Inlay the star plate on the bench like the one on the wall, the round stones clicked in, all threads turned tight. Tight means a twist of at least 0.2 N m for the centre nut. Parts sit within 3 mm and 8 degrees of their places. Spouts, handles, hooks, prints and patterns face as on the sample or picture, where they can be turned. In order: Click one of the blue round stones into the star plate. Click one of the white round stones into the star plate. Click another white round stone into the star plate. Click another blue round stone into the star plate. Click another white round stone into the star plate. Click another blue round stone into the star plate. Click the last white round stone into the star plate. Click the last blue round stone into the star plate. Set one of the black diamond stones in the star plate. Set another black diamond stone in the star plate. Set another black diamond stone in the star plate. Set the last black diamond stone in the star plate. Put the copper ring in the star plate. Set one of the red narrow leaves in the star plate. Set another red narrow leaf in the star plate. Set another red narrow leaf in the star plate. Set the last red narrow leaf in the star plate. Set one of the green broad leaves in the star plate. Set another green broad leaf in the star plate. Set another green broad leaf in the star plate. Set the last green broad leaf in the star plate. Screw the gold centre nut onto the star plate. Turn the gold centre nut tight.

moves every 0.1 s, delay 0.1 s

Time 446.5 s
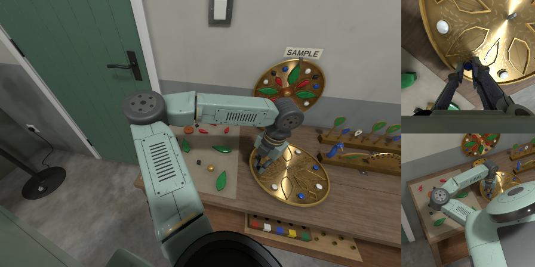C544 R557622333500600500561500421017e467555324

hold
hold
R500500500500500500510
R500500500500500500507
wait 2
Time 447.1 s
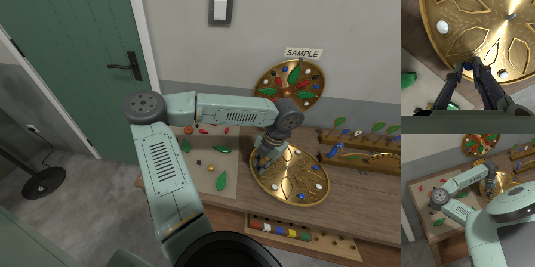C544 R554624333500600500561500421024e464557324

R500499500
R500497500
R500494500
R500493500
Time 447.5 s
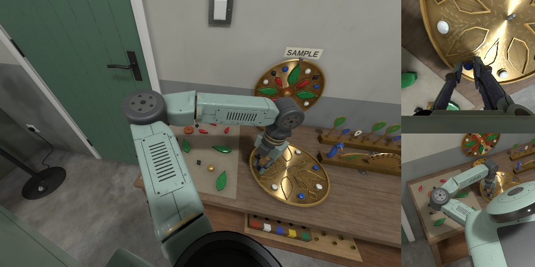C544 R554623333500600500561500421024e464557324

R497492501
R492492504
R484493508500500501503
R474494512
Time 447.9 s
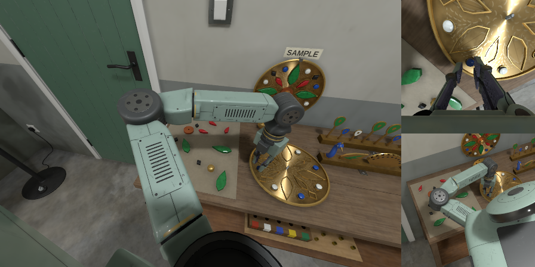C544 R552620334500600500561500421024e463555323

R466496515
R458498518500501500500
R453499521
R451500522500501500500
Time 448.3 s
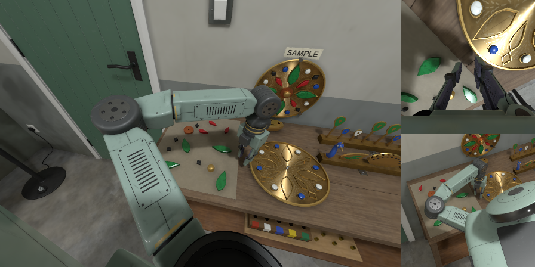C544 R537618341500600500561500420027e452556316

R451500522500501500500
R451500522
R452500522500501501500
R451501522
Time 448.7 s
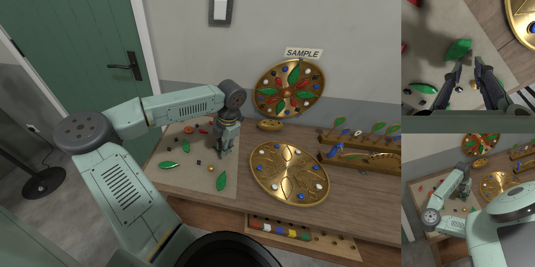C544 R514618351500600500559500420027e437559303

R451501522500501500500
R451500522500501500500
R451500522e487507484
R452500522500501501500e490508488
